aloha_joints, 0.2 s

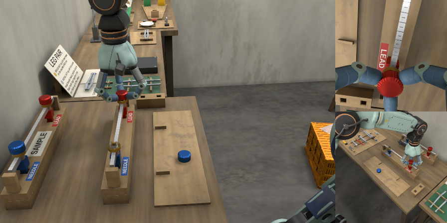R joints 23 41 66 4 64 8, 553 -243 98, -1 -1 -100, 85 -53 0, 24, tips 0 -21 131, 18 9 131, -17 9 131. Torso joints 218. Camera 617 491 477, -21 -84 -50, -97 26 -3
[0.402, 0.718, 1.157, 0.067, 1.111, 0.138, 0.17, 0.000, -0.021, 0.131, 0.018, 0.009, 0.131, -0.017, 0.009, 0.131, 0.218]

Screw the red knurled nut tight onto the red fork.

[0.401, 0.716, 1.164, 0.067, 1.101, 0.610, 0.06, 0.000, -0.016, 0.129, 0.010, 0.006, 0.127, -0.011, 0.005, 0.128, 0.218]
